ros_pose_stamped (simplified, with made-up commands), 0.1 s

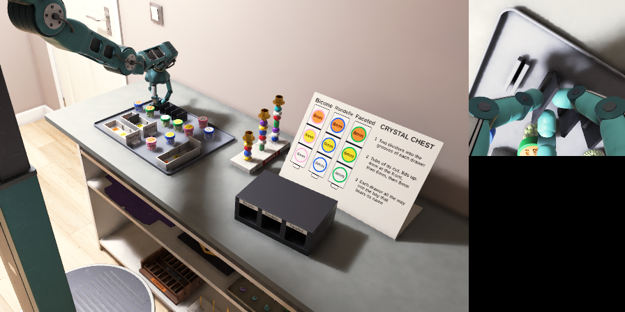R 587 206 893, 0 0 -100, -1 -100 0, 13, tips 0 -13 153, 13 7 152, -13 8 152. Base. Camera -388 -1073 1728, 62 54 -57, 68 -74 3
pose: {position: {x: 0.5874, y: 0.2057, z: 0.8929}, orientation: {x: -1.000, y: 0.003, z: 0.000, w: 0.000}}
gripper: {position: 0.0125}
thumb: {thumb_x: 0.0000, thumb_y: -0.0134, thumb_z: 0.1526}
index: {index_x: 0.0130, index_y: 0.0075, index_z: 0.1523}
middle: {middle_x: -0.0132, middle_y: 0.0076, middle_z: 0.1523}
base: {forward: 0.0000, left: 0.0000, turn_left: 0.000}

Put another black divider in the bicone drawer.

pose: {position: {x: 0.5874, y: 0.2058, z: 0.8932}, orientation: {x: -1.000, y: 0.003, z: 0.000, w: 0.000}}
gripper: {position: 0.0031}
thumb: {thumb_x: 0.0000, thumb_y: -0.0084, thumb_z: 0.1526}
index: {index_x: 0.0084, index_y: 0.0047, index_z: 0.1524}
middle: {middle_x: -0.0087, middle_y: 0.0053, middle_z: 0.1523}
base: {forward: 0.0000, left: 0.0000, turn_left: 0.001}
